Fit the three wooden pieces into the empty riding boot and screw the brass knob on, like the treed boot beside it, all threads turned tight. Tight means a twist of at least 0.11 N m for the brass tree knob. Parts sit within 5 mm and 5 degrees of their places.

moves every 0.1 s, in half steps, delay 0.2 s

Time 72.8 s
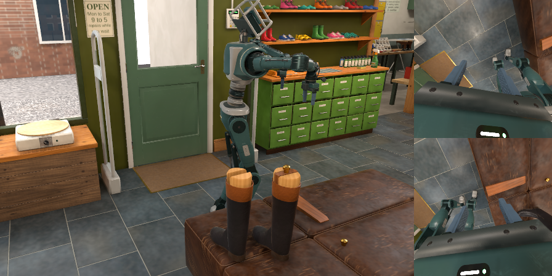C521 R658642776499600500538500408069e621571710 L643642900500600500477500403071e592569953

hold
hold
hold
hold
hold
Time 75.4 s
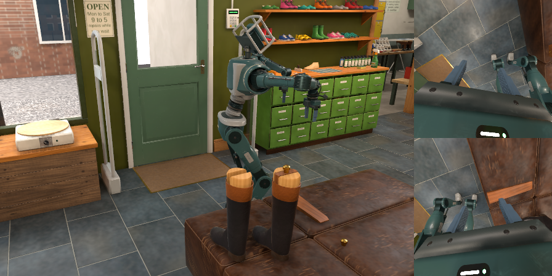C521 R663669778500600500538500408069e628598713 L647669902500600500477500403071e598596956

R500532500e500532500 L500534500e500532500
R500534500e500532500 L500534500e500534500
R500534500e500534500 L500534500e500534500
R500532500e500534500 L500532500e500532500
R500532500e500532500 L500532500e500532500
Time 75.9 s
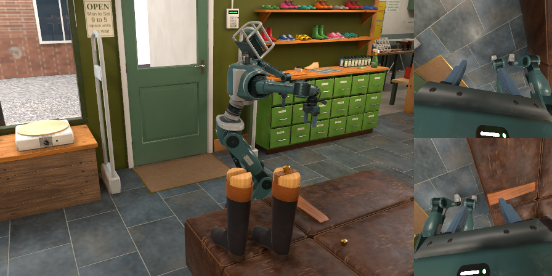C521 R663678778500600500538500408069e628607713 L647679902500600500477500403071e598605956

R500532500e500532500 L500530500e500532500
R500532500e500532500 L500532500e500532500
R500530500e500530500 L500532500e500532500
R500530500e500530500 L500532500e500530500
R500532500e500532500 L500530500e500530500
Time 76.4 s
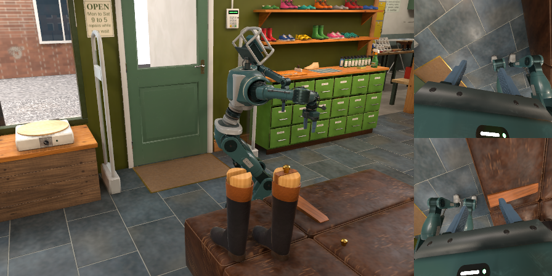C521 R663687778500600500538500408069e628616713 L647687902500600500477500403071e598614956

R500532500e500532500 L500530500e500532500
R500532500e500530500 L500532500e500532500
R500528500e500530500 L500528500e498530500
R500534500e500536500 L500534500e500534498
R500540500e500540500 L500540500e500540500
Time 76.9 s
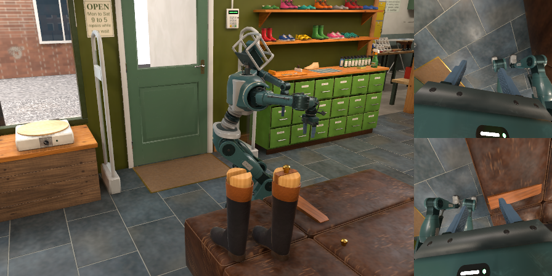C521 R663696778500600500538500408069e628625713 L647696902500600500477500403071e598623956

R500540500e500540500 L500540500e500540500
R500538500e500538500 L500538500e500538500
R500536500e500538500 L500536500e500538500
R500536500e500536500 L500536500e500538500
R500536500e500536500 L500536500e500536500
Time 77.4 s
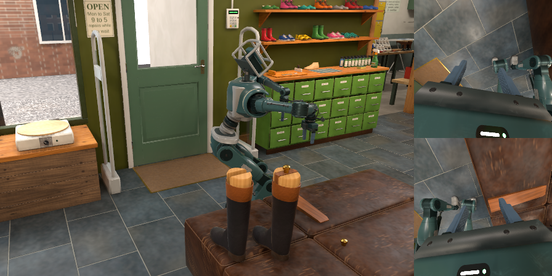C521 R663706778500600500538500408069e628635713 L647706902500600500477500403071e598633956

R500536500e500536500 L500536500e500536500
R500538500e500538500 L500538500e500536500
R500538500e500538500 L500538500e500538500
R500538500e500538500 L500538500e500538500
R500536500e500536500 L500536500e500538500
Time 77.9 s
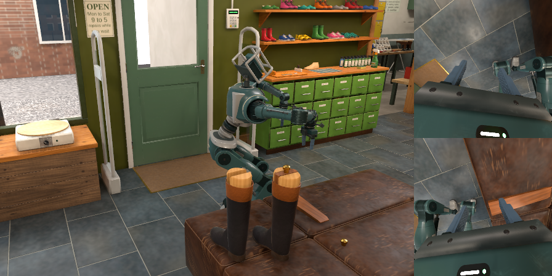C521 R663716778500600500538500408069e628645713 L647716902500600500477500403071e598643956

R500536500e500536500 L500536500e500536500
R500536500e500536500 L500536500e500536500
R500536500e500536500 L500536500e500536500
R500536500e500536500 L500536500e500536500
R500534500e500536500 L500534500e500534500
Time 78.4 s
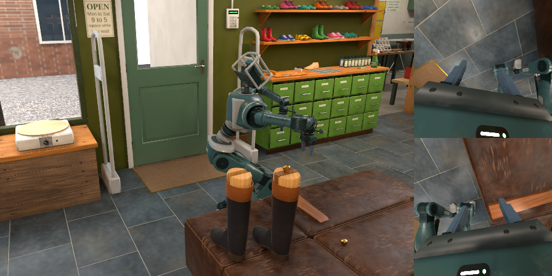C521 R663726778500600500538500408069e628655713 L647726902500600500477500403071e598653956

R500534500e500534500 L500534500e500534500
R500534500e500532500 L500534500e500534500
R500532500e500534500 L500534500e500534500
R500528502e500532500 L500530500e498532500
R500524500e498530500 L500524500e496530500
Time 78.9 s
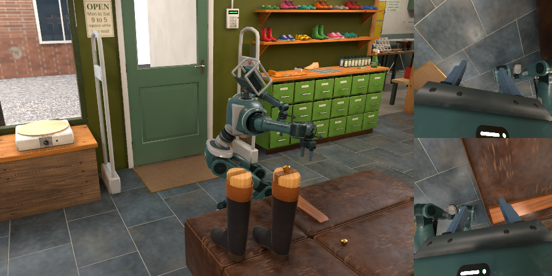C521 R663736778500600500538500408069e628665713 L647736902500600500477500403071e598663956

R500516500e498522500 L500516500e498524502
R500510500e502512502 L500508500
hold
hold
hold
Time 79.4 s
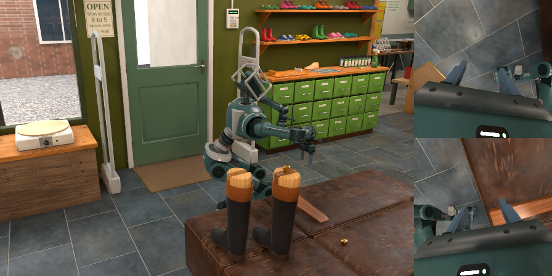C521 R663741778500600500538500408069e628671713 L647741902500600500477500403071e598669956

R500502500 L500504500
R500512500e500512500 L500512500e500510500
R500528500e500530500 L500528500e500526500
R500544500e500542500 L500542500e500538500
R500552498e500546500 L500552500e502546500
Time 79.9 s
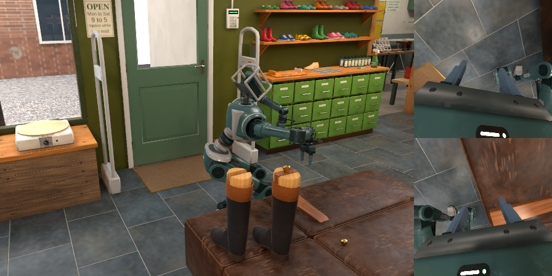C521 R663743778500600500538500408069e628672713 L647743902500600500477500403071e598670956

R500548500e500542500 L500548500e502542500
R500540500e500538500 L500540500e500538500
R500536500e500538500 L500538500e500538500
R500534500e500536500 L500534500e500536500
R500526500e498530500 L500524500e498530500
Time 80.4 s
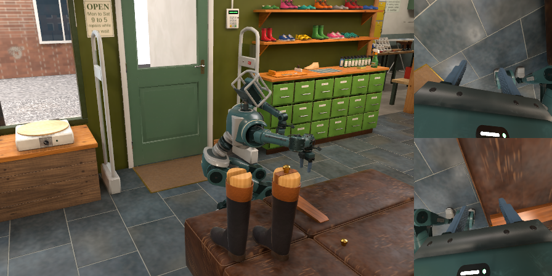C521 R663756778500600500538500408069e629683713 L647756902500600500477500403071e598681956

R500510500e498518500 Le498518500
hold
hold
hold
hold
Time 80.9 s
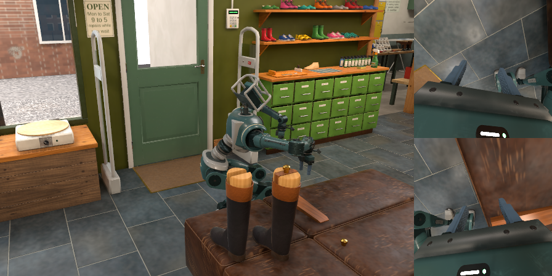C521 R663760778500600500538500408069e628690713 L647760902500600500477500403071e598688956

R501502488500504498500
R504504472502510494497
R505506448505518488500
R506508428505524484500
R509510408505530480500
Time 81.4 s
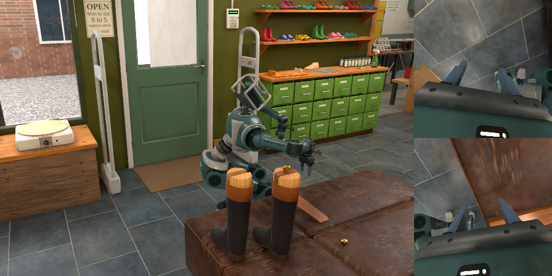C521 R663760774503600501533500406066e625690711 L647760902500600500477500403071e598688956

R510512394503536476497
R510512388501538474500
R510510388499536474500
R510510386499536476500
R511510384497538476497e414520491
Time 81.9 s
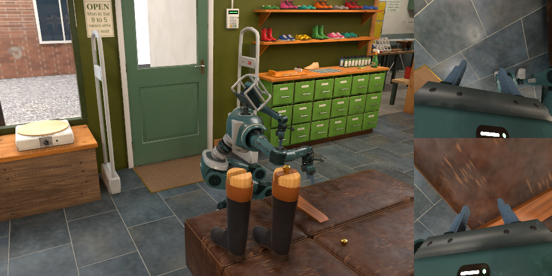C521 R666763747524597500503500400063e600697698 L647760902500600500477500403071e598688956

R511510384495538476500e424522496
R508508386493538474500
R509508384491538475500
R507510384491536477497
R507508382489536477500e470512504
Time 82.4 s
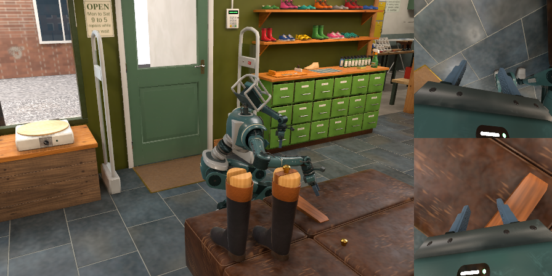C521 R668766715544589485468500405060e577702695 L647760902500600500477500403071e598688956

R505508382487538477500e480512503
R507508382485538479500e494510502
R505508382483538481500
R505506382483538481500
R503508384481536481500
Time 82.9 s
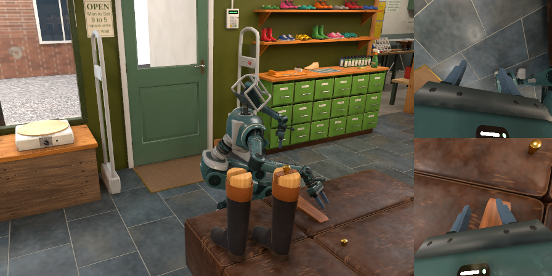C521 R670768683551576458437499422057e570705696 L647760902500600500477500403071e598688956

R501506382479538483500e542486496
R501504386479538485500e560476495
R502506398481534487500e566478500
R503506414484528491500
R502502438488520493500
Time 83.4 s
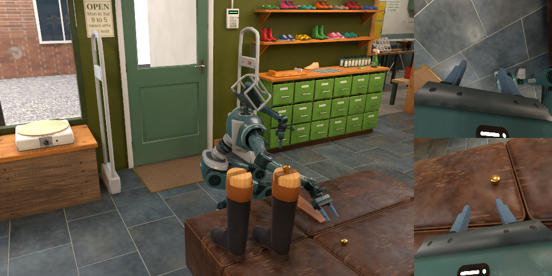C521 R670770651542558430414499449057e580702695 L647760902500600500477500403071e598688956

R502502464492512496500
R501502484496506498500
hold
hold
hold
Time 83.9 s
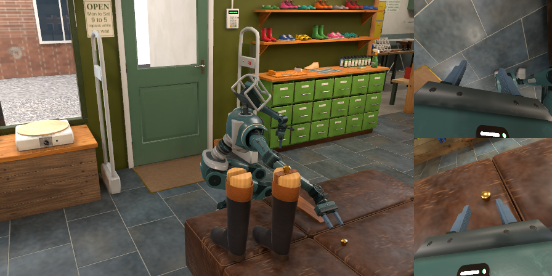C521 R670770639534550420408500460057e590700696 L647760902500600500477500403071e598687956

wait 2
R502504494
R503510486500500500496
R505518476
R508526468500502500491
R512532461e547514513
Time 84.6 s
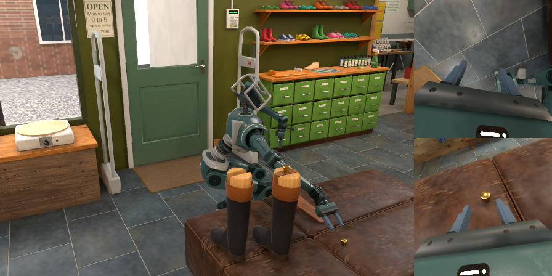C521 R670772637534550420408500460053e592700696 L647760902500600500477500403071e598687956

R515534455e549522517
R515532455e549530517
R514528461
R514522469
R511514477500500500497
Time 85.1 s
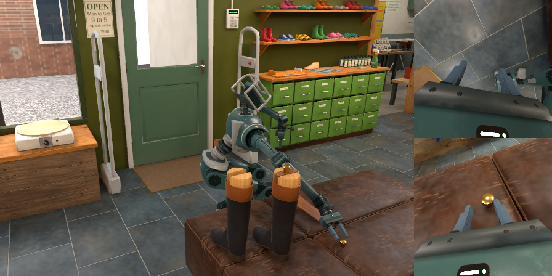C521 R674780625534550420408500461048e604705699 L647760902500600500477500403071e598688956

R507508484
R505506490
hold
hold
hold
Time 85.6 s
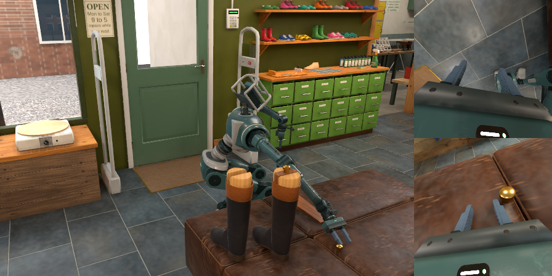C521 R676784620534550420408500461045e612711703 L647760902500600500477500403071e598688956

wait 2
R496496506500500500507
R491490516500500500511
R486480527
R482476533
R474474527
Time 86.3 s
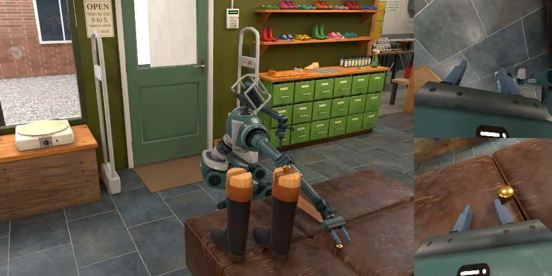C521 R675783622534550420408500461055e610709702 L647760902500600500477500403071e598688956

R467478514
R463484490
R462494470500500500493
R468504456
R479512451500500500493
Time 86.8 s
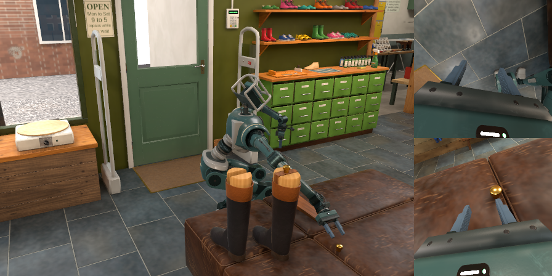C521 R668777626534550420408500461056e597702697 L647760902500600500477500403071e598688956

R497518452
R507522456
R512522465
R512518473
R509512482
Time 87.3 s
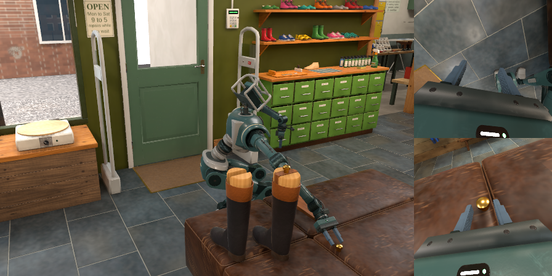C521 R664780614534550420408500461046e603706699 L647760902500600500477500403071e598688956

R504506492
R502502496500500500500
R500500498
hold
hold
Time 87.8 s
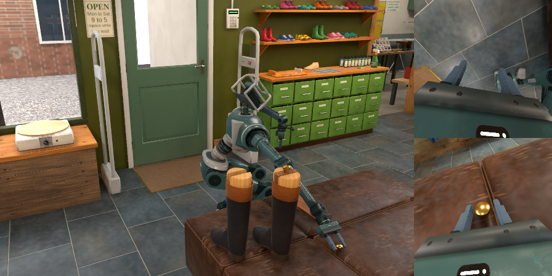C521 R666783609534550420408500461046e610713703 L647760902500600500477500403071e598688956

hold
R500500500500500500497
hold
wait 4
R500500500500500500497
hold
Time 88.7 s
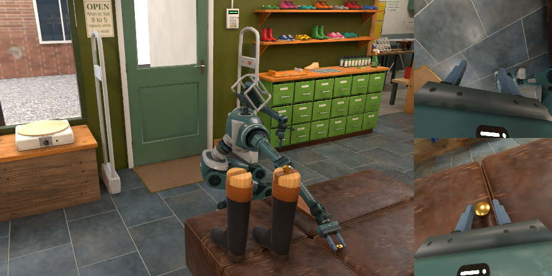C521 R666783609534550420408500461043e610713703 L647760902500600500477500403071e598688956

R500500500500500500497
hold
R500500500500500500497
hold
R500500500500500500497
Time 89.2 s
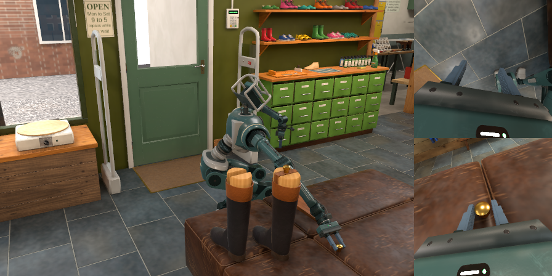C521 R666783609534550420408500461037e610713703 L647760902500600500477500403071e598688956

hold
R500500500500500500497
hold
R500500502500500500497
R498494504500500500497
R495484510
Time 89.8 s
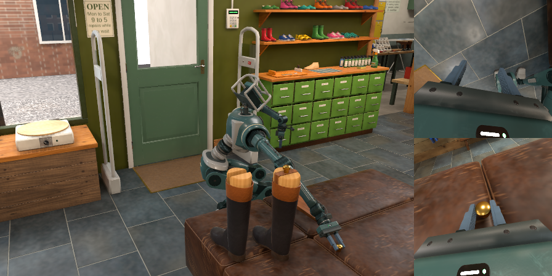C521 R666783609534550420408500461031e610713703 L647760902500600500477500403071e598688956

R489466517500500500497
R488454527
R488450541502496500500
R491452558504492502500
R494460574508486504500
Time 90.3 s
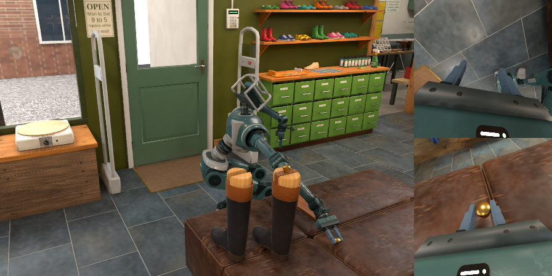C521 R663775615534550420408500461031e601704698 L647760902500600500477500403071e598688956

R501472588512478507500
R504484600516472509500
R506492611517468511500
R505496614517468513500
R505496616517468515500
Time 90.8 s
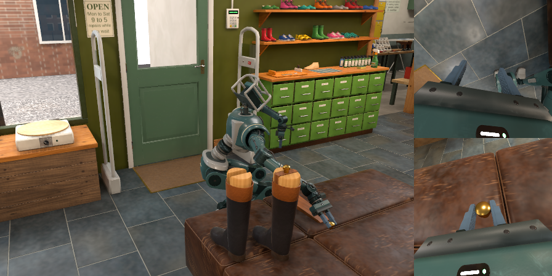C521 R663767638544560434417500445031e579697695 L647760902500600500477500403071e598688956

R505496616515468515500e470484504
R505496616515468515500e480492503
R503498616515468517500
R501496616513466517500
R501498616513466519500
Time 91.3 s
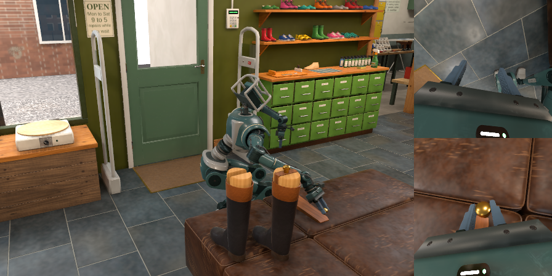C521 R664766669551575458437499423031e569693696 L647760902500600500477500403071e598688956

R501496616513468519500e508496500
R501496618511468521500e514506497
R499496616509468521500
R501494616507468520500
R499498616507468522500
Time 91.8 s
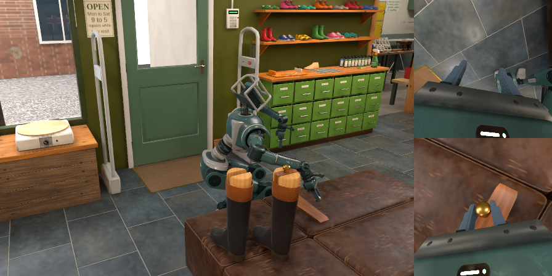C521 R664764701546587481463499407031e570691696 L647760902500600500477500403071e598688956

R499494614507468520500
R498494612505468520500
R496494612503468520500
R498492610501468522500
R498492610499468522500
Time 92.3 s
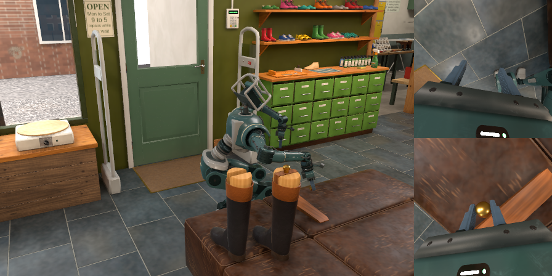C521 R664763732531595497492500400031e582694695 L647760902500600500477500403071e598687956

R498492610499470520500
R496492608499470520500
R496492606497470522500
R499492596495472520500e599516548
R499492580495476516500e583508549
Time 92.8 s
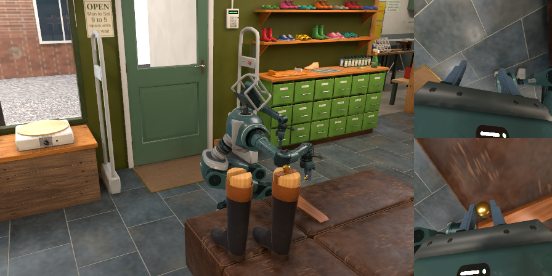C521 R663761761511599502522500402031e607702700 L647760902500600500477500403071e598687956

R499494556497484510500
R498498536500490506500
R499500516
R500498506500498500500
hold
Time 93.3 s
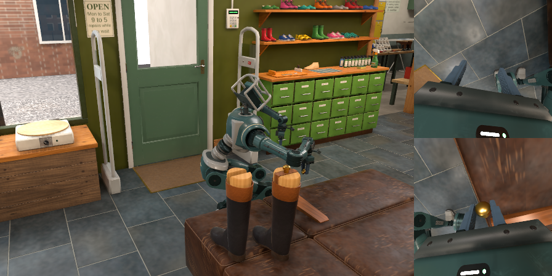C521 R663760778500600500538500407031e627706711 L647760902500600500477500403071e598687956

hold
hold
B499500498
B495499492
B491499482
B486498472
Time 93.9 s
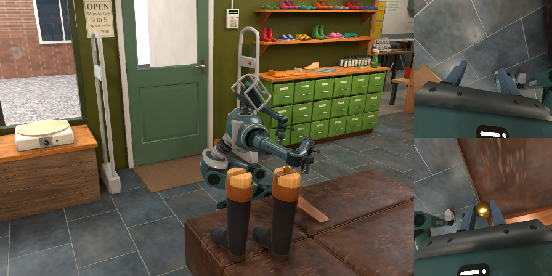C521 R662760778500600500538500407031e627706712 L647760902500600500477500403071e598688956

B481498464
B477497456
B474497448
B470497440
B467497434
